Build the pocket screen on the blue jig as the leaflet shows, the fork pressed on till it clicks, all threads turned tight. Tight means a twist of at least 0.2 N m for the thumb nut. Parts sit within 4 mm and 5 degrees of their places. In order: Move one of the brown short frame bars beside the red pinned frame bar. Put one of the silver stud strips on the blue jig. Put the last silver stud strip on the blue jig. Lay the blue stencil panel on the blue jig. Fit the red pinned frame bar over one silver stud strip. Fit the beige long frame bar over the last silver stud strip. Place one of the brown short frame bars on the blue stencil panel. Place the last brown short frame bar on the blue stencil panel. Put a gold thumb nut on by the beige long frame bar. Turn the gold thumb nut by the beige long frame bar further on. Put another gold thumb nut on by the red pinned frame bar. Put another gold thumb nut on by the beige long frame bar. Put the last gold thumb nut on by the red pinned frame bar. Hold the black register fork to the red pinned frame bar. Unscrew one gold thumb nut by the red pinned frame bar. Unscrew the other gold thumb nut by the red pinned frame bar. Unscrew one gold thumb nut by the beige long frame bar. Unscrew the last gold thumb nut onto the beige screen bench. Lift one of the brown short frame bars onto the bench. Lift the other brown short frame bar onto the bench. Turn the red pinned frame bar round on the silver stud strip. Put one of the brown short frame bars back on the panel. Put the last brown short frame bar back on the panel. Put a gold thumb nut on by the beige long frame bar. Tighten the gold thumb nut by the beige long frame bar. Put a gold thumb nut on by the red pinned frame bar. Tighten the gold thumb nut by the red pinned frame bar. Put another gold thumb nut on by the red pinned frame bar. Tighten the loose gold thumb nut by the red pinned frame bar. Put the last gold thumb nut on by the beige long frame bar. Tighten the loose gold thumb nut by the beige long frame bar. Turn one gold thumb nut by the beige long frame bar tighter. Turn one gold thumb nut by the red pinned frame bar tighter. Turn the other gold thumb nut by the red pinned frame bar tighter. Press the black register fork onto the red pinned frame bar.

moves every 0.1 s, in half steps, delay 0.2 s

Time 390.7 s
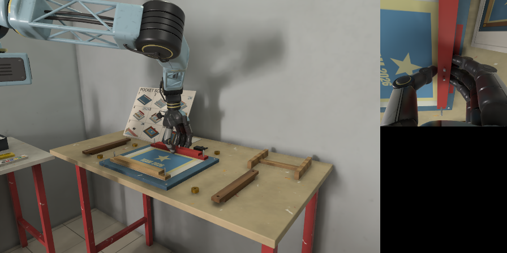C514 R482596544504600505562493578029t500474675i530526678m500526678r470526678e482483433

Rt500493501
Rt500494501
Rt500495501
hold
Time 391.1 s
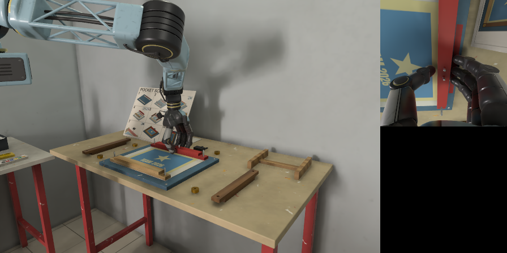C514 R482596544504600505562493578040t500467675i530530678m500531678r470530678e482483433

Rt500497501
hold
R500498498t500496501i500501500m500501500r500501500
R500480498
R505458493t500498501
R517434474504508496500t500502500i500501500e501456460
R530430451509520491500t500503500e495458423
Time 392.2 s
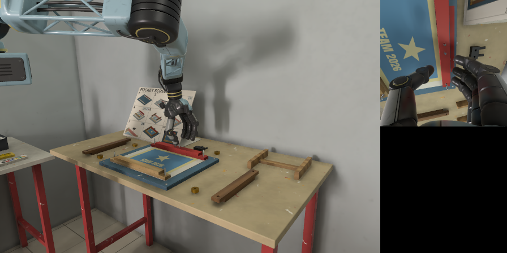C514 R490582532515598512573481566043t500465676i530532678m500532678r470531678e481474419

R560502398529556473500e444562373
R562502397526560483500e441562384
R567502393523562495500e439558398
R567502395522564503500e442552413
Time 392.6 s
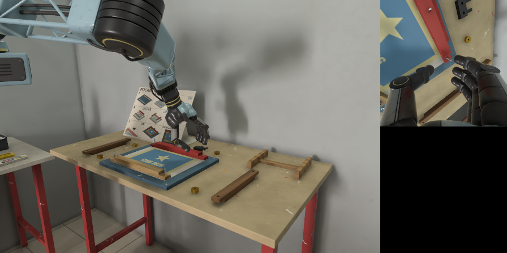C514 R503581512540589520584455530043t500466676i530532678m500532678r470531678e472481391

R571502396519564512500e450540432
R571502396514562520500e462522449
R570500399506556533500e483502476
R566500405501550544500e500486496
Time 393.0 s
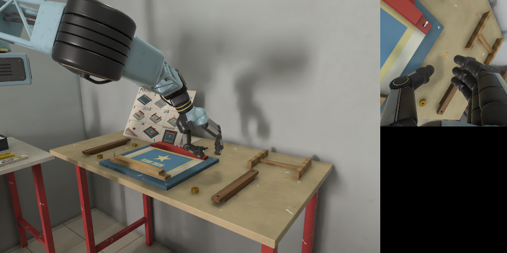C514 R519581488542590513589461479043t500465676i530532678m500532678r470531678e458492371

R567498411498546552500e516480516
R565502413496542552500e525486531
R553522428495536542500e522504535
R539542446495528528500e516520532
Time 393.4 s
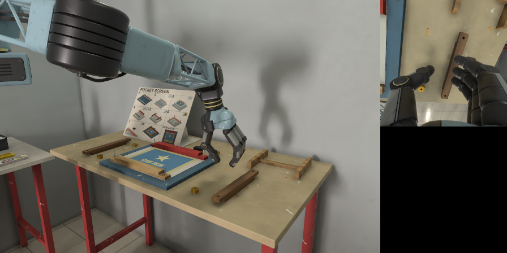C514 R531582469513599503586490449043t500466676i530532678m500532678r470531678e460490372

R522552470496516514500
R509544489
R500524498
R498510500498500500500
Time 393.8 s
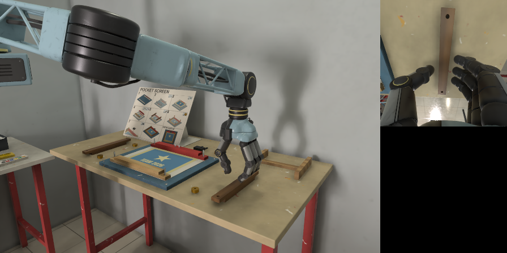C514 R537590461500600500579501438043t500466676i530532678m500532678r470531678e462493376

hold
hold
hold
R500514502
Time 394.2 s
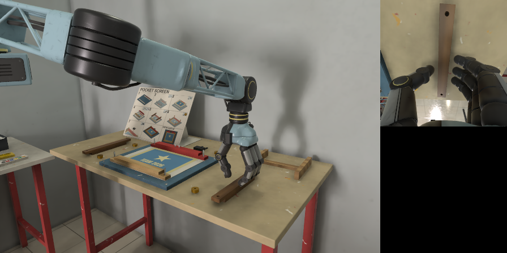C514 R537592461500600500578500438043t500466676i530532678m500532678r470531678e462494377

R502530502500500498500
R502540502
R500534502
R500522502e496520504
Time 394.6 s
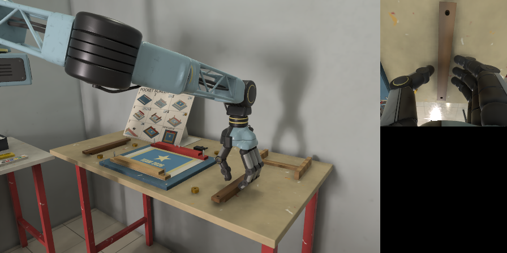C514 R537597461500600500578500438043t500466676i530532678m500532678r470531678e462497378

Re496510500
R500500500502502500500
hold
R498500500
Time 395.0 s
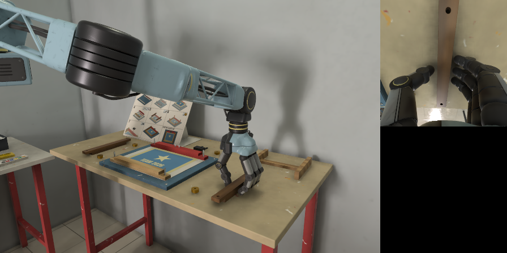C514 R537600461500600500578500438043t500466676i530532678m500532678r470531678e462499379

Rt500505499i500497500m500497500r500497500
Rt500508499i500493500m500494500r500493500
Rt500511500i500490500m500491501r500490500
R500500500t500512500i500488500m500489500r500488500
Rt500501500i500499500m500501500r500499500
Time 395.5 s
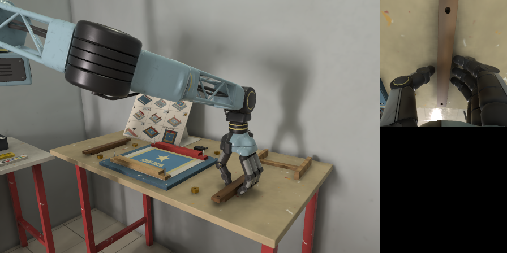C514 R537600461500600501578500437038t500469676i530529678m500529678r470529678e462499378

Rt500507497i500497498m500499498r500497498
Rt500518492i500492496m500493497r500492496
Rt500528486i500485494m500486495r500485494
Rt500527488
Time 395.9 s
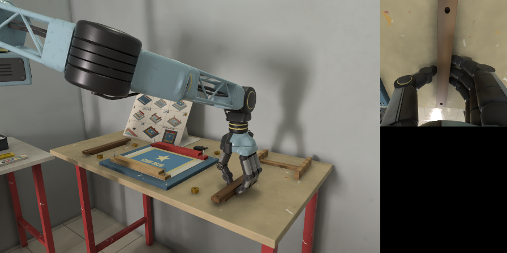C514 R537600461500600501578500437028t500474676i530524678m500525678r470524678e462499378

Rt500527488i500484495m500485496r500484495
hold
hold
R500478500m500485495
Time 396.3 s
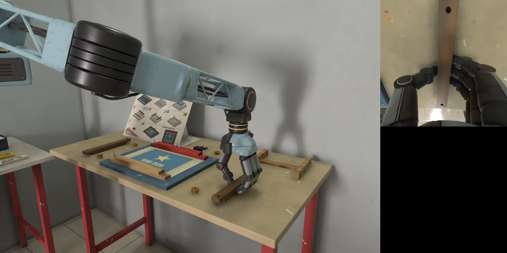C514 R537600461500600501578500437024t500477674i530524678m500524677r470524678e462499378

R500456500
R496424504e502462486
R486406513e502454484
R464408534e503456488
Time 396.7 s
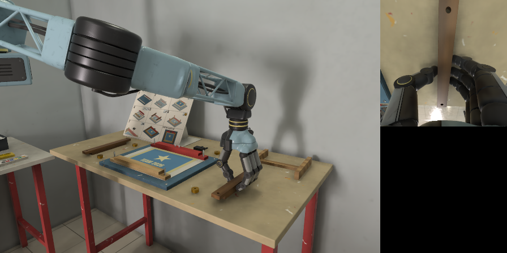C514 R537596461500600501578500437024t500477674i530524678m500524677r470523678e462497378

R437426555e506462497
R417458573e505486505
R408482580e509496513
R404500583e512508521
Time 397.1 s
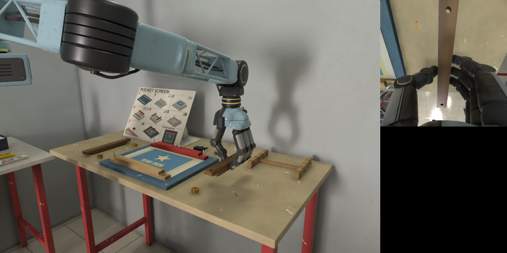C514 R530579467501600501578500437024t500477674i530524678m500524677r470523678e462488375

R403500585500498500500e515510528
R403500585e518514536
R408504582e519514541
R424520568e516522538
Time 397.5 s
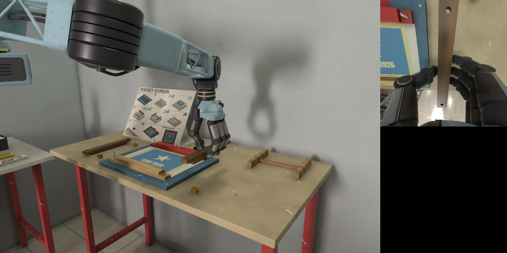C514 R511577484501600500578499438024t500477674i530524678m500524677r470523678e464489379

R442538550e510530533
R466546528e503532523
R486542513e499526510
R498526504
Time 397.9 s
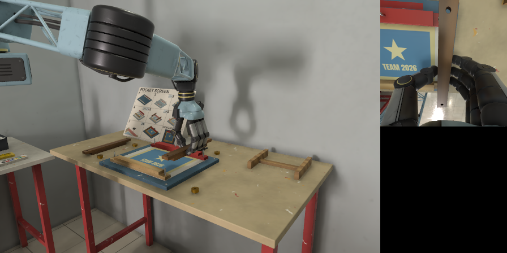C514 R495581498501600500578499438024t500477674i530524678m500524677r470523678e467493386

R498510500t500525489r500483494
hold
hold
R500498500
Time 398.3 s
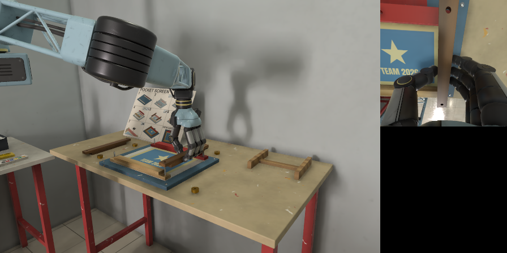C514 R493587499501600500578500438024t500477674i530524678m500524677r470523678e467496388

R500502500498500498500
R498506500495500493500
R496510500493500491500
R496510500495500493500
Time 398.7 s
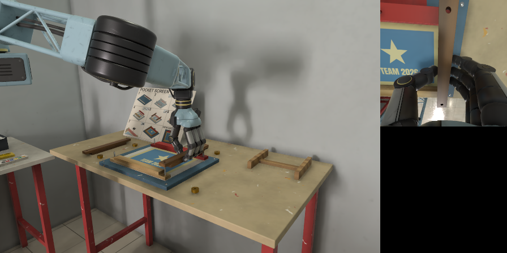C514 R493587499502600500578499438024t500476674i530524678m500524677r470523678e467496388

R500510500
R500512500
R500512500
R500512500
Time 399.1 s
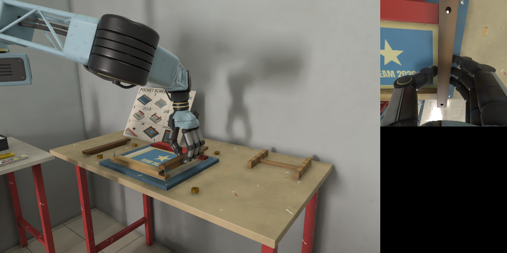C514 R493589499506600497578494438024t500476674i530524678m500524677r470523678e468495390

R500510500
R500510500
R500510500e496512500
R500512500
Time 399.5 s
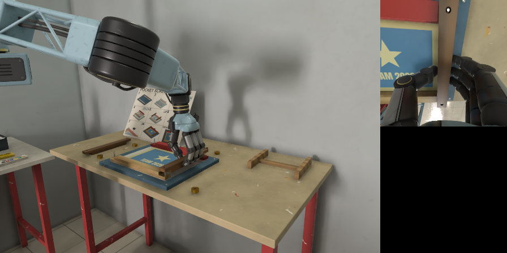C514 R493592499505600497578494438024t500476674i530524678m500524677r470523678e468497390

R498512500
R498512500
R500510500
R500510500
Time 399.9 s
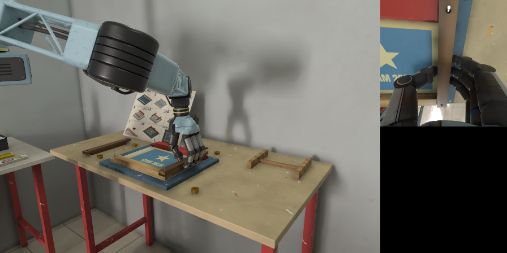C514 R493594499505600497578494438024t500476674i530524678m500524677r470523678e468499390

R500510500
hold
R500500500
hold
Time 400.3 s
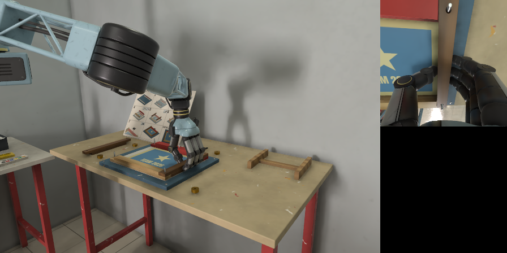C514 R493596499505600497578494438024t500477674i530524678m500524677r470523678e468499391

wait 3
Rt500525490i500483494m500484494
Rt500519493i500487496m500488496r500487496
Rt500506498i500496499m500496499r500496499
Rt500500499i500501500m500501500r500501500
Rt500499500
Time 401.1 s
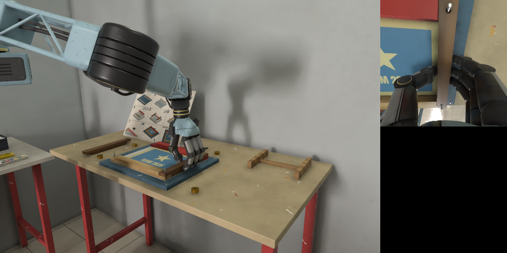C514 R493596499505600497578494438024t500476674i530524678m500523677r470523678e468499391

Ri500501500m500501500r500501500
Rt500499500
Rt500497500i500503500m500503500r500503500
Rt500494501i500505500m500505500r500505500
Rt500492501m500505500r500505500
Rt500491502m500503500r500503500
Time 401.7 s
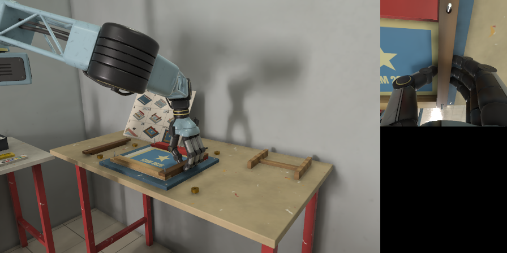C514 R493596499505600497578494438029t500474674i530526678m500526678r470526678e468499391

Rt500491502i500501500m500501500
Rt500492502
Rt500492501
Rt500493501
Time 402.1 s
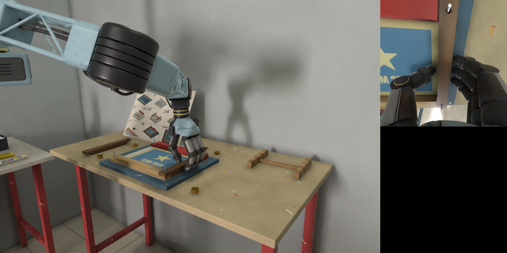C514 R493596499505600497578494438039t500468675i530531678m500531678r470531678e468499390

hold
hold
R498482502i500501500m500501500r500501500
R493458505500500498500
R476434519503500494500t500501501e505472493
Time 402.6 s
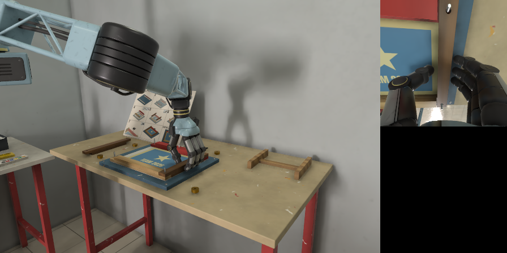C514 R493595499505600497578494438043t500465675i530531678m500531678r470531678e468499390

R450428534507500489500t500504500e503480494
R421448555517498476500e495508491
R401476569528498465500e487536492
R390496576536498464500e478566495
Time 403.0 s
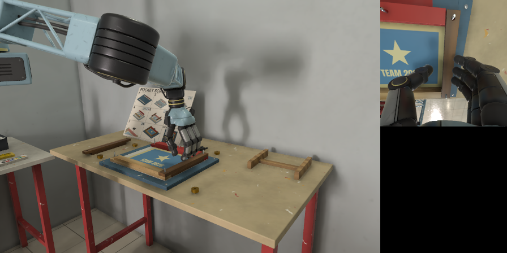C514 R488585502509600500578492438045t500463676i530531678m500531678r470531678e469495390

R388500576538498468500e489550511
R390502578530498481500e509528541
R392500580521496494500e533492576
R398502579514496504500e539486593
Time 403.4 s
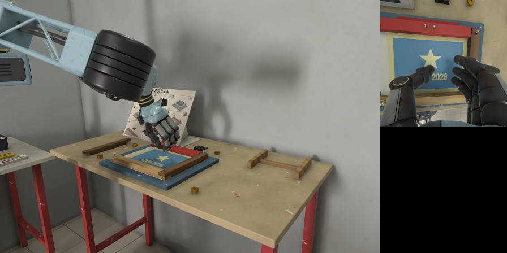C514 R468581517532593521576488437043t500465676i530532678m500532678r470531678e466503390

R403502573509496507500e540480601
R405500569509498511500e529496598
R407500570509498511500e528486606
R405500571507496511500e520500607
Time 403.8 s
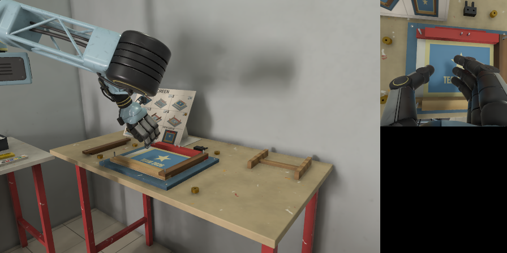C514 R447581533532589532578494437043t500465676i530532678m500532678r470531678e473502407

R403500575505496513500e509520608
R400500577496496516500e498538619
R407498574484498520500e497526632
R413498570473498523500e491514644
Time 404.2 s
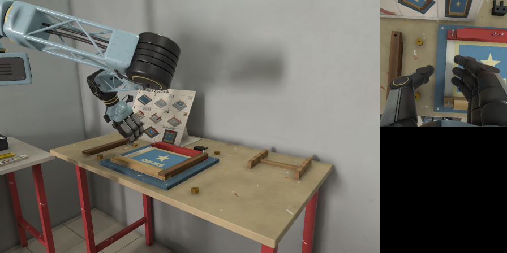C514 R427581547524590536579503438043t500465676i530532678m500532678r470531678e477503429

R422498567467500522500e485504645
R426500564465500520500e475506644
R431508558466500518500e470504631
R438530551472498515500e463520610
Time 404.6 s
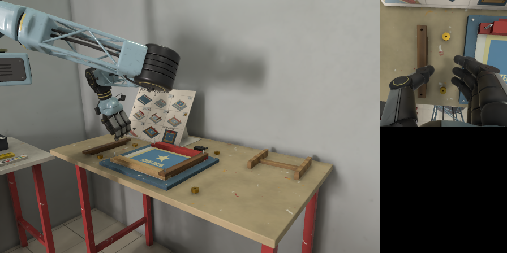C514 R409581561511597521579505438043t500465676i530532678m500532678r470531678e476506458

R453544539481498510500
R474550519
R491538507498500502500
R500522500
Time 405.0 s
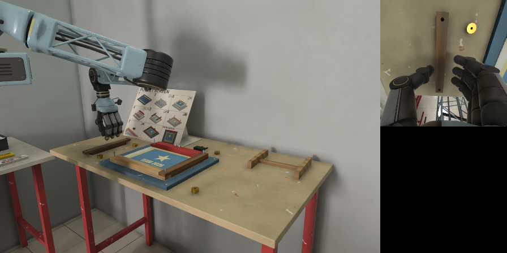C514 R396587571501600501579500438043t500465676i530532678m500532678r470531678e469509481

hold
hold
hold
R500516498e504488504
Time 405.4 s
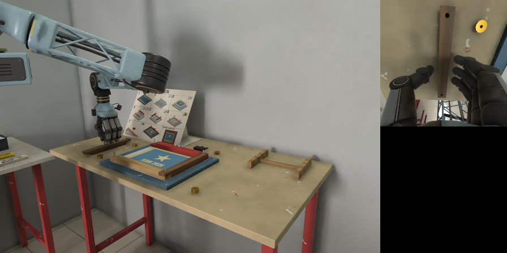C514 R395592572500600500579500438043t500465676i530532678m500532678r470531678e467512483

R500532498e505476513
R500540498500502498500e501486510
R500536498
R498522496
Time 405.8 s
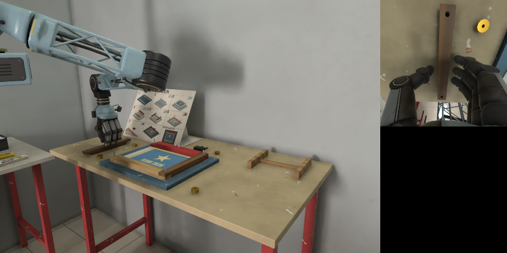C514 R395595572500600500579500438043t500465676i530532678m500532678r470531678e468509484

R500508498
hold
hold
Rt500504500i500496500m500497500r500496500
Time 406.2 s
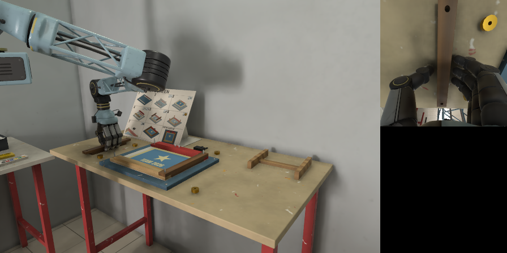C514 R395600572501600500578500438043t500465676i530532678m500532678r470531678e467510484

Rt500508500i500492500m500493500r500493500
Rt500511500i500489500m500490500r500489500
Rt500512500i500488500m500489500r500488500
Rt500506500i500494500m500494500r500494500
Rt500506498i500496499m500498500r500497499
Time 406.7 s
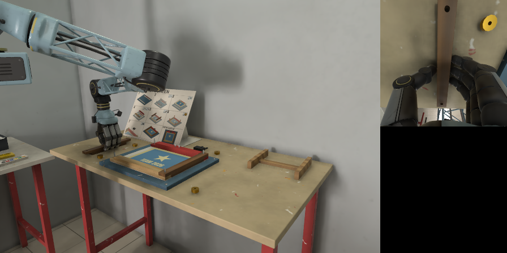C514 R395600572501600500578500438028t500473676i530524679m500524678r470524678e467510484

Rt500518493i500491496m500493497r500491496
Rt500528487i500485494m500487495r500485494
Rt500531485i500483493m500485494r500483493
Rt500531485i500482493m500484494r500482493
hold
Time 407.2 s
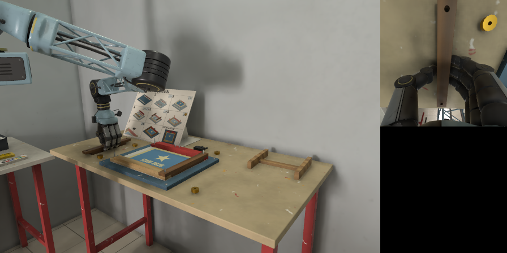C514 R395600572501600500578499438024t500475676i530522679m500522678r470522678e467510484

Rt500530486
hold
R500496500
R500482500
R502462500
R504434498e512468499
R509416495e517460492
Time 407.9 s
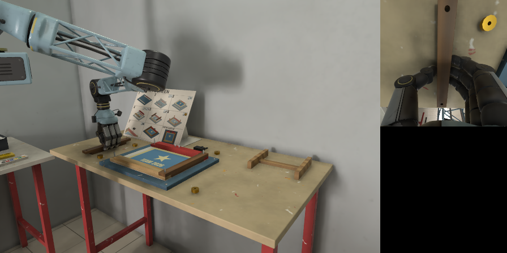C514 R395599572501600500578500438024t500476676i530522678m500522678r470522678e467509484

R529412479e526454471
R553420462e535450444
R577448445e538460414
R590476436e534470399
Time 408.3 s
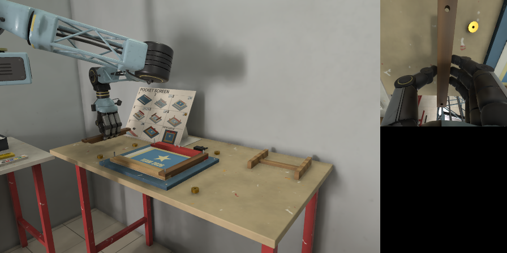C514 R397584570501600501578500438024t500476676i530522678m500522678r470522678e471501482

R596496433e529478391
R596498433e523480392
R595500433e517482393
R590504436e512482399
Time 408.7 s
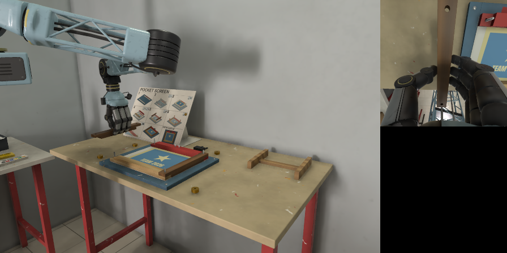C514 R414577558501600501578500438024t500476676i530522678m500522678r470522678e478495462

R573522448e505492420
R553540464e498510449
R526546481
R511540491
